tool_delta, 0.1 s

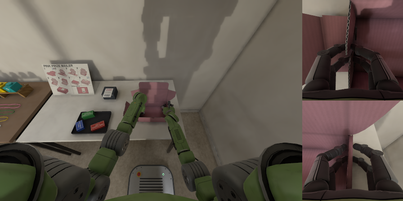R 146 746 513, 5 58 81, 100 -10 1, 13, tips 18 -20 147, 18 9 146, -18 2 143, -18 -18 147. L -107 764 465, -13 98 17, 99 14 -1, 0, tips 18 0 143, 18 -14 143, -18 -8 141, -18 6 141. Base. Head 0 52. Camera 791, 0 79 62, 100 0 0

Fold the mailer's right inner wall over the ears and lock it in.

R492499505498501500499t500500500i500500500m500489494r500512496 L496500508500499500500t500495498i500510496m500511495r500491496 B500500500
